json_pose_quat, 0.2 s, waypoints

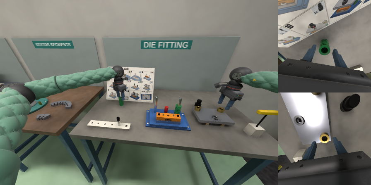R 737 -463 95, 0 0 -100, 99 11 0, 55. L 754 262 74, 0 0 -100, -61 -79 0, 56. Base. Camera 152 13 471, 86 14 -49, 16 -99 0
{"right": {"position": [0.737, -0.463, 0.095], "rotation": [0.001, -0.667, -0.745, -0.002], "gripper": 0.055}, "left": {"position": [0.754, 0.262, 0.074], "rotation": [0.001, -0.947, 0.321, -0.002], "gripper": 0.056}, "base": [0.000, 0.000, 0.000]}

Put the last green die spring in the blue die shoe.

{"right": {"position": [0.736, -0.463, 0.095]}, "left": {"position": [0.754, 0.262, 0.066], "rotation": [0.000, -0.947, 0.321, -0.002]}}
